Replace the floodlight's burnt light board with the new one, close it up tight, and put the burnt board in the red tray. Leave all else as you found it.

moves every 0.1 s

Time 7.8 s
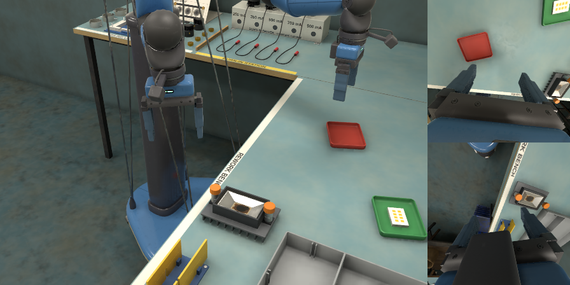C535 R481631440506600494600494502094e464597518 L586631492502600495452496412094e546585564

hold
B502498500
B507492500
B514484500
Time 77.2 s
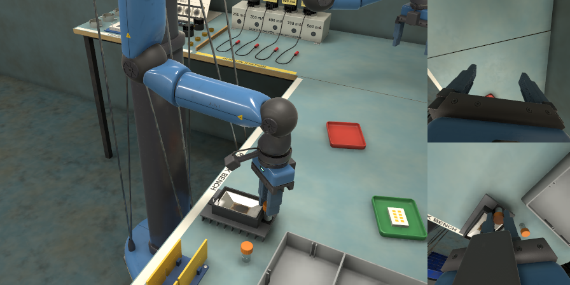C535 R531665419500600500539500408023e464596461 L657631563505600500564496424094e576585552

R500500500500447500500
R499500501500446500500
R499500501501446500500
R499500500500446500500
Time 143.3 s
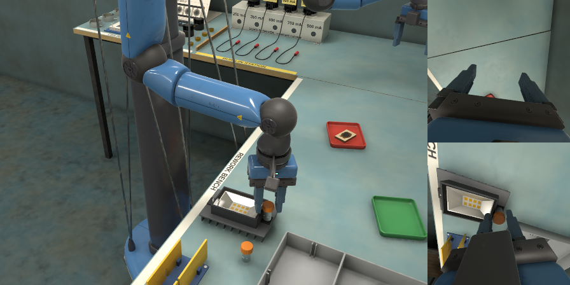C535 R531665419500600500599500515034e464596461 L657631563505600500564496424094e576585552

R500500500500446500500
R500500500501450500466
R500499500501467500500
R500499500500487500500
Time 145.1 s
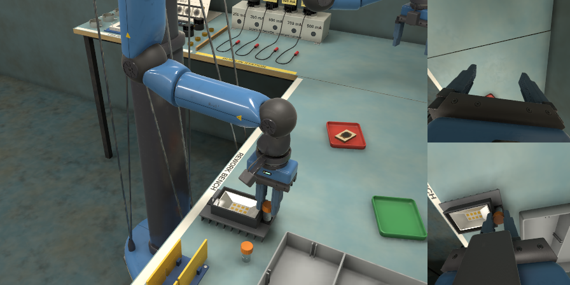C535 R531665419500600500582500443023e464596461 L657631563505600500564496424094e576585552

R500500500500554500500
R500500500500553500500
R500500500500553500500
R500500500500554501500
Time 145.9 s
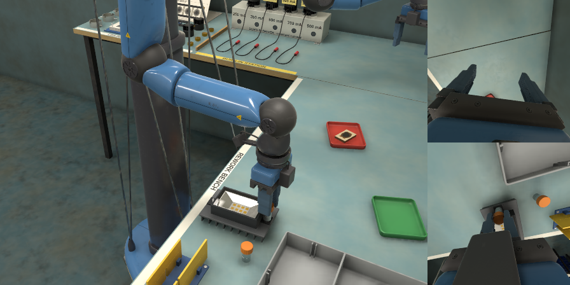C535 R531665419500600500437500423023e464596461 L657631563505600500564496424094e576585552

R500501500500554500500
R500501500500553500500
R500501500500553500500
R500501500500554500500
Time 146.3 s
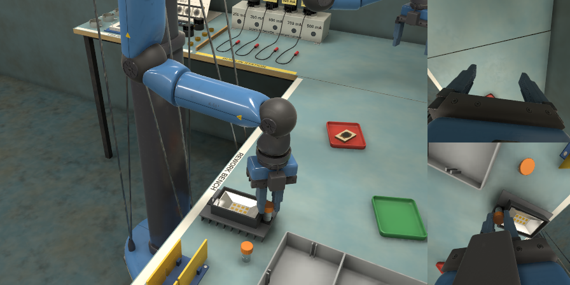C535 R531665419500600500400500493023e464596461 L657631563505600500564496424094e576585552

R500501500500554500500
R500501500500554500500
R500501500500554500500
R500501500500554500500
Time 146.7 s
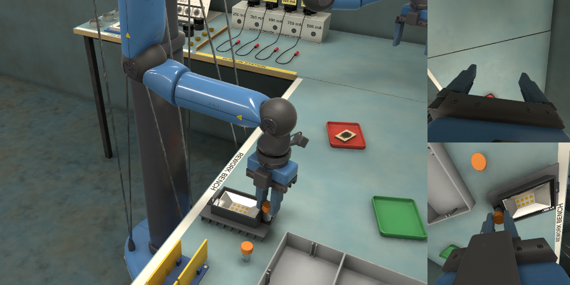C535 R531665419500600500428500569023e464596461 L657631563505600500564496424094e576585552

R499501500500554500500
R499501500500553500500
R499501500500553500500
R499501500500550500511
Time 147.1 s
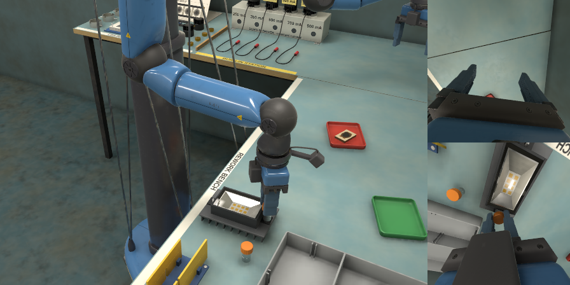C535 R531665419500600500501500600023e464596461 L657631563505600500565496424094e576585552

R499501500500533500500
R499501500500514500500
R500500500
hold
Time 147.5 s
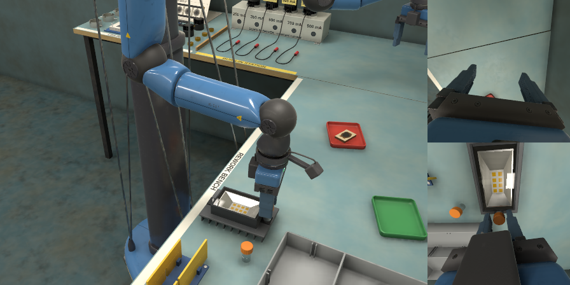C535 R531665419500600500532500595034e464596461 L657631563505600500564496424094e576586552

hold
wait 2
R500500500500477500500
R499500500500454500500
R499499500500447500500
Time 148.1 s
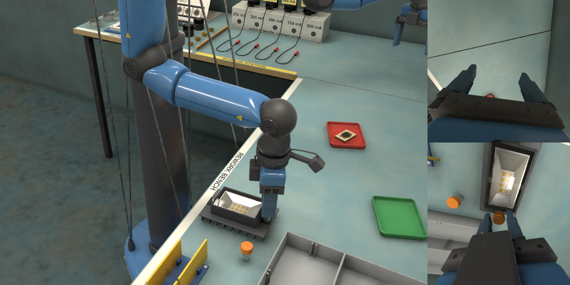C535 R531665419500600500498500600034e464596461 L657631563505600500564496424094e576585552

R499499500500447500500
R500500500501447500500
R500500500501446500500
R500500500500446500500
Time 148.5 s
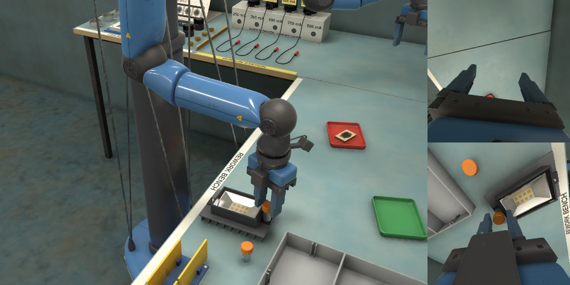C535 R531665419500600500425500566034e464596461 L657631563505600500564496424094e576585552

R500500500500446500500
R500500500500447500500
R500499500500447500500
R499499500500446500500
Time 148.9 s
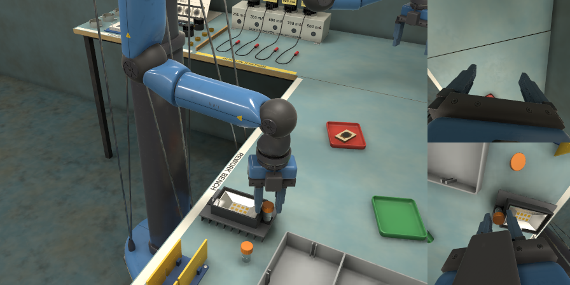C535 R531665419500600500400500490034e464596461 L657631563505600500564496424094e576585552

R500500500500446500500
R500500500500446500500
R500500500500447500500
R500500500500447500500
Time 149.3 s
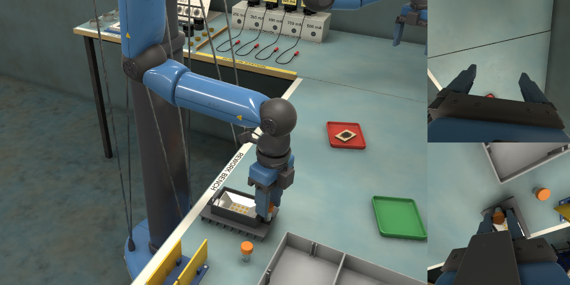C535 R531665419500600500439500421034e464596461 L657631563505600500564496424094e576585552

R500500500500446500500
R500500500500446500500
R499500500500447500500
R499500500500447500500
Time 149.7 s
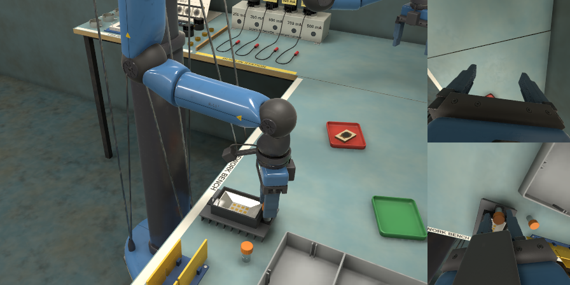C535 R531665419500600500517500401034e464596461 L657631563505600500564496424094e576585552

R500499500500446500500
R500499500500446500500
R500500500500446500500
R500500500500446500500
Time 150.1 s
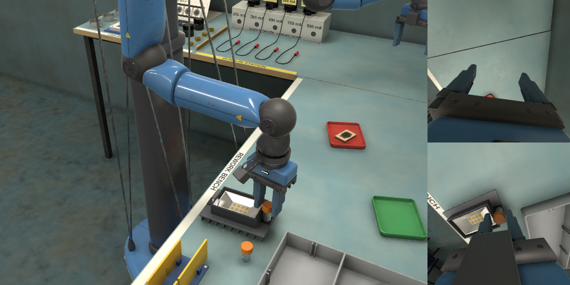C535 R531665419500600500584500446034e464596461 L657631563505600500564496424094e576585552

R500500500500447500500
R500500500500447500500
R500500500500447500500
R500499500500446500500
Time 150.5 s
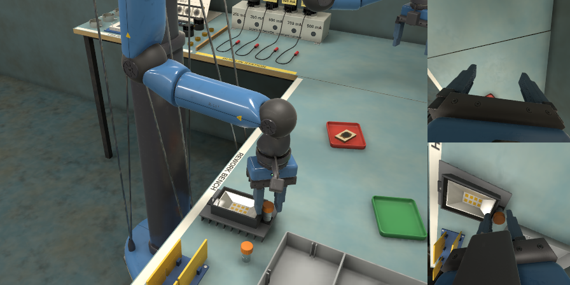C535 R531665419500600500597500525034e464596461 L657631563505600500564496424094e576585552

R500499500500450500466
R500500500500468500500
R500500500500487500500
R500500500500496500500
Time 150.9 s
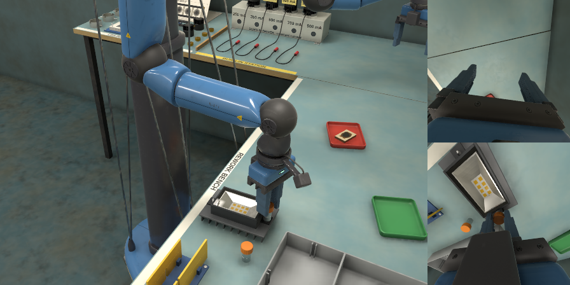C535 R531665419500600500573500569024e464596461 L657631563505600500564496424094e576585552

hold
hold
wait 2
R499500500500523500500
R499500500500546500500
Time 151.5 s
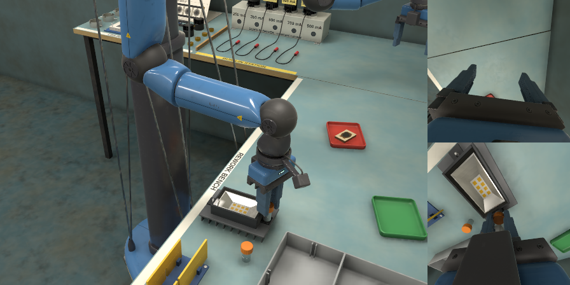C535 R531665419500600500581500558023e464596461 L657631563505600500564496424094e576585552

R500500500500553500500
R500500500500554500500
R500500500500554500500
R500500500500554500500
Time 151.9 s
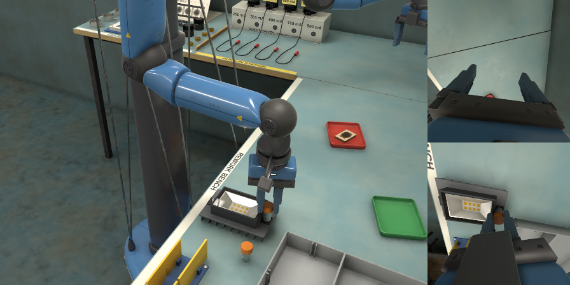C535 R531665419500600500598500480023e464596461 L657631563505600500564496424094e576585552

R500500500500554500500
R499500500500553500500
R499500500500553500500
R500500500500554500500
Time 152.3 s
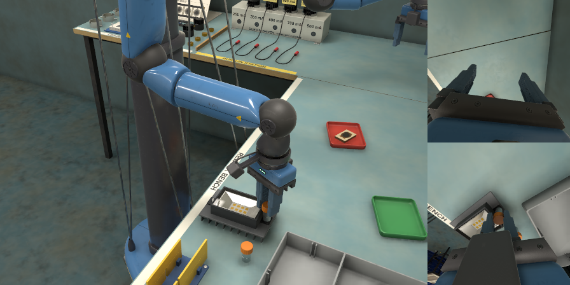C535 R531665419500600500553500415023e464596461 L657631563505600500565496424094e576585552

R500500501500554500500
R500500501500554501500
R499500500500554501500
R499500500500554500500
